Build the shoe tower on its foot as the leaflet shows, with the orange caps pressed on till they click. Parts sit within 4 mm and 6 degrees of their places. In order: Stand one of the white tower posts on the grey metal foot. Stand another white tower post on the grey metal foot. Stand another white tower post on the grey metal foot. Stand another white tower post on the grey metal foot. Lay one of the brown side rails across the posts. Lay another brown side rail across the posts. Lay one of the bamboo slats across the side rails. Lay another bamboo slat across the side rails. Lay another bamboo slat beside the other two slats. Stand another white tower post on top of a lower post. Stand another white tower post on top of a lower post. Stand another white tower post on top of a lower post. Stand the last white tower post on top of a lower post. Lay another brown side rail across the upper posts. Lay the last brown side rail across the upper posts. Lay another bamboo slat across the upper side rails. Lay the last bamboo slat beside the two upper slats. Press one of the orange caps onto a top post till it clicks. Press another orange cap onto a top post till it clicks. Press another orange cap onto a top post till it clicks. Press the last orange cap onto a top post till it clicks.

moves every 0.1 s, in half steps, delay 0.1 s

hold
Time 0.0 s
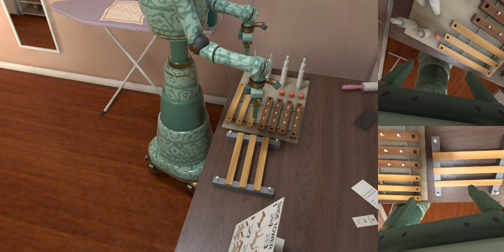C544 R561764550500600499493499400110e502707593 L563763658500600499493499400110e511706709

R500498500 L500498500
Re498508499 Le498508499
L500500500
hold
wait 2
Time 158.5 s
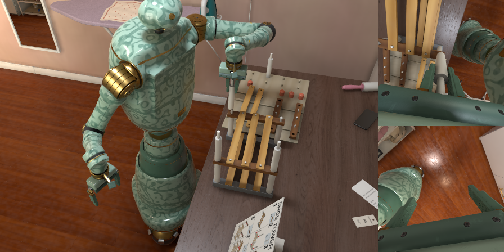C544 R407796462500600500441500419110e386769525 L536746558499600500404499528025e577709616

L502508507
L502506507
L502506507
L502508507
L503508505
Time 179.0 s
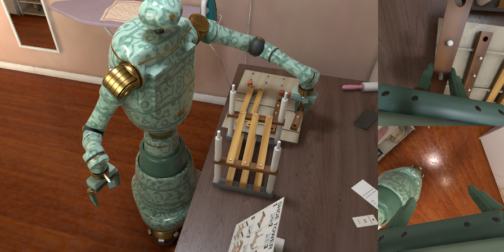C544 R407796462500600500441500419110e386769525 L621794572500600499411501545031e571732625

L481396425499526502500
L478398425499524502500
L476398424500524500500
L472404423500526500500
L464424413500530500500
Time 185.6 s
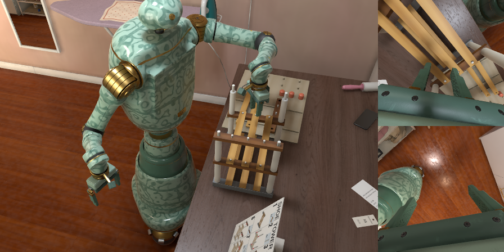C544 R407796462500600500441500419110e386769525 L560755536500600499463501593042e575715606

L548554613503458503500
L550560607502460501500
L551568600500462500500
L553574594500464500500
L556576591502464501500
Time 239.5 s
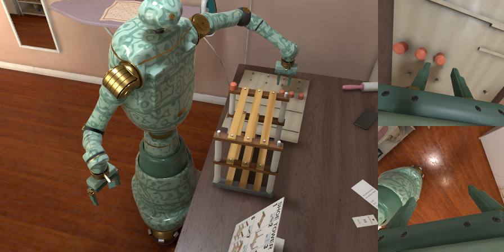C544 R407796462500600500441500419110e386769525 L615805642499600500404499527044e557717669

hold
L501518496
L501536493
L502540494498500499500
L500536497
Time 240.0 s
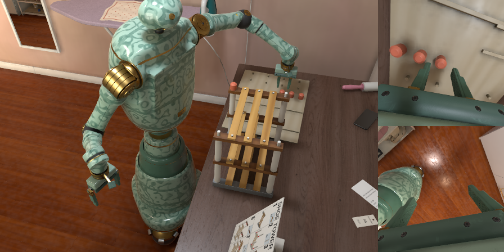C544 R407796462500600500441500419110e386769525 L615810641499600500404499527044e558719667

L498532499
L500530500e506512487
L500528500
L500524500
L499514502
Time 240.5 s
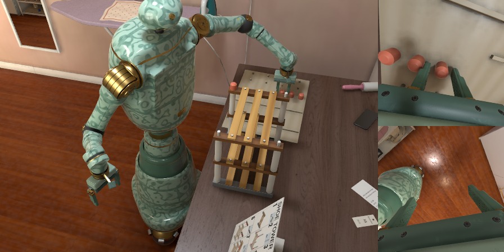C544 R407796462500600500441500419110e386769525 L616818640500600499404500527044e559723664

hold
hold
L500498500500500500460
L500500500500500500460
L500500500500500500473
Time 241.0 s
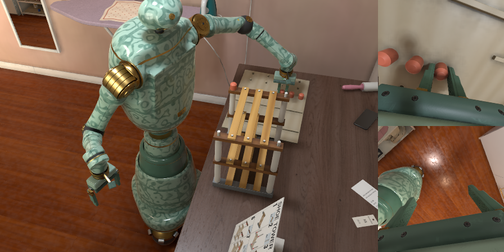C544 R407796462500600500441500419110e386769525 L616819641500600499404500527027e559725663

hold
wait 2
L498474499
L497444497
L489416488500498500500
L481398473499496502500
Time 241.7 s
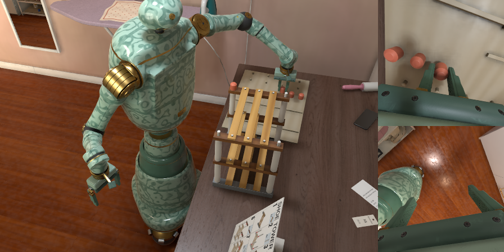C544 R407796462500600500441500419110e386769525 L615812640500600500404500527027e558721666

L474386459500494503500
L468382451500492503500
L466380447500492503500
L466382447500492503500
L465382449500492503500
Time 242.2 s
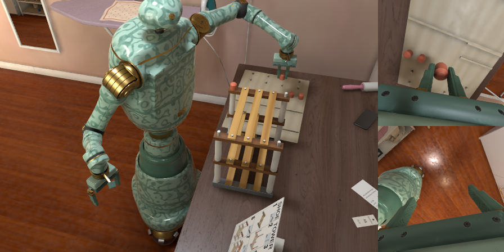C544 R407796462500600500441499419110e386769525 L607780628500600500402500520027e554708673

L465382449499492502500
L466382447500492500500
L466384447500492503500
L468388448500494503500
L471398454500494503500
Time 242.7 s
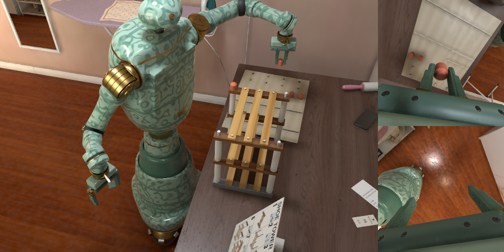C544 R407796462500600500441500419110e386769525 L598749614500600499401500513027e555704673

L478422465
L486448477500498500500
L493474486500498500500
hold
L498498499
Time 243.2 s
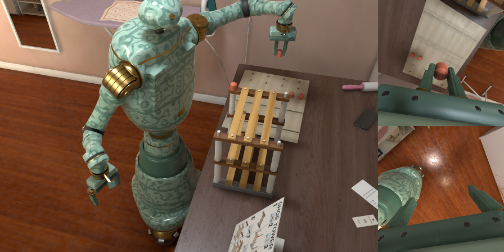C544 R407796462500600500441500419110e386769525 L594733607500600500401500510027e560703667

hold
B500500499
B499501492
B498502480
B497503466
B496504454
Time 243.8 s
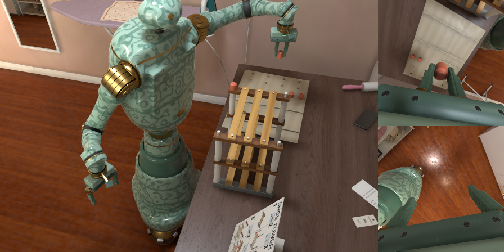C544 R404796464500600500439500421110e385769527 L595733604500600500401500513027e563703664

B495505442
B494505434
B493506429
B493506427
B493506428
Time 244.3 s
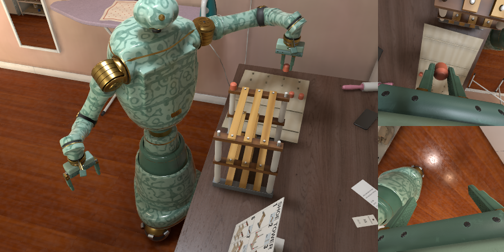C544 R379796481500600500423500437110e374769547 L596733575499600500406499535027e578703641

B494506433
B494505440
B495504450
B496504462
B498502475
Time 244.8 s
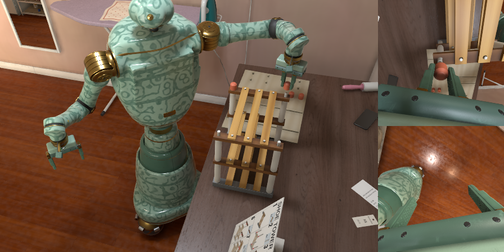C544 R358796503500600500411500455110e369769571 L591733547499600500416499555027e589703613

hold
hold
hold
hold
hold
